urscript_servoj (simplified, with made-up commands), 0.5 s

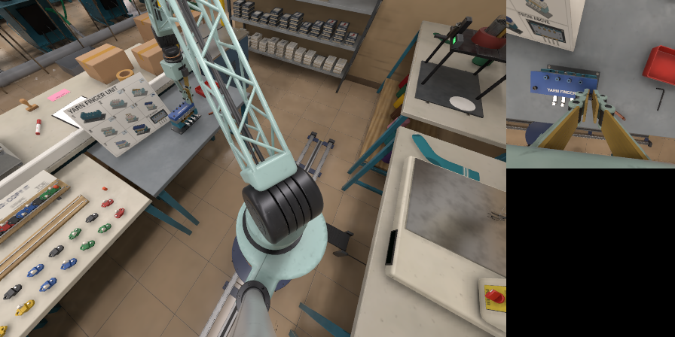R joints 29 53 86 0 41 -28, 813 -426 962, 1 -1 -100, 0 -100 1, 8. Torso joints 240. Base. Camera 14 152 1653, 26 -44 -86, -86 -51 0
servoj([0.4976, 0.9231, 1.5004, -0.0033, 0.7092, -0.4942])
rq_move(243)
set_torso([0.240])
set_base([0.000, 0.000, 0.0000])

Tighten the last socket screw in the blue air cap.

servoj([0.4979, 0.9264, 1.4941, -0.0015, 0.7187, -0.4963])
rq_move(221)
set_base([0.000, 0.000, -0.0001])
